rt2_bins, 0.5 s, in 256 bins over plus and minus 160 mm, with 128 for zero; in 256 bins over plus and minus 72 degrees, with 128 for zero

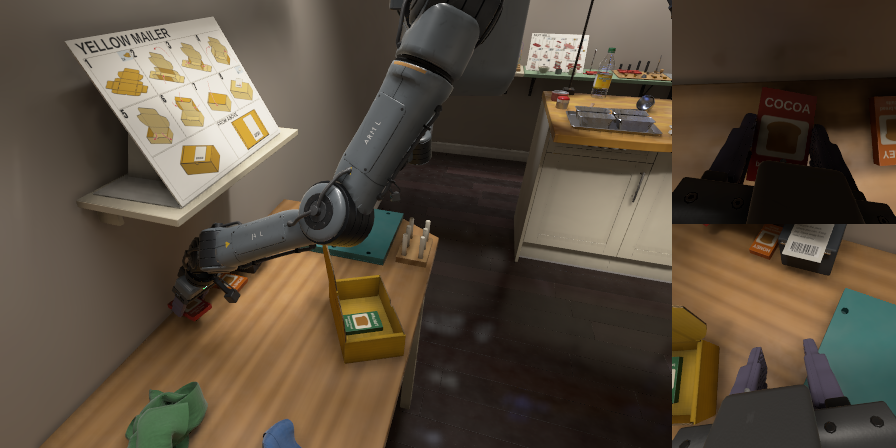R 225 -115 991, 63 21 -75, 33 -94 2, 40. L 573 155 880, 45 -23 -86, -45 -89 0, 56. Base. Camera 147 919 1569, 8 -86 -51, -100 -9 0

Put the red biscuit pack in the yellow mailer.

0 128 128 128 128 128 128 146 123 131 134 129 128 131 107 128 128 128
